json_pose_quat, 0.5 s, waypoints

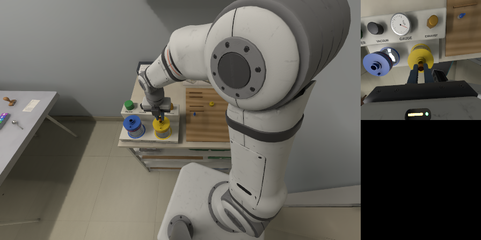R 291 387 181, -1 -1 -100, 30 -96 0, 14. Base. Head 20 57. Camera -11 174 717, 51 19 -84, 35 -94 0
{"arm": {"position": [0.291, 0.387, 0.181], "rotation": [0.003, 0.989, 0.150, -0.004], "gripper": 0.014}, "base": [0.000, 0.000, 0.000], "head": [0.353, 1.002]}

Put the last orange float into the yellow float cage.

{"arm": {"position": [0.291, 0.388, 0.168], "gripper": 0.000}}
